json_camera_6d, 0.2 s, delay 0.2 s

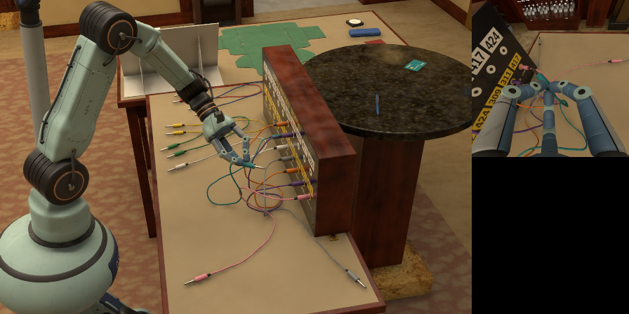R 13 11 1510, 55 82 -16, -77 57 29, 6, tips 0 -16 147, 8 1 145, -9 1 144. Base. Camera 1085, -4 -81 -58
{"arm": {"position": [0.013, 0.011, 1.510], "rotation": [-0.326, 0.034, -0.945, -0.770, 0.571, 0.286], "gripper": 0.006, "thumb": [0.000, -0.016, 0.147], "index": [0.008, 0.001, 0.145], "middle": [-0.009, 0.001, 0.144]}, "base": [0.000, 0.000, 0.000]}

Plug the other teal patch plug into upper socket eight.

{"arm": {"position": [0.057, -0.032, 1.554], "rotation": [0.043, -0.136, -0.990, -0.616, 0.776, -0.134], "gripper": 0.000, "thumb": [0.000, -0.015, 0.146], "index": [-0.006, -0.002, 0.137], "middle": [0.006, -0.001, 0.137]}, "base": [0.000, 0.000, 0.000]}
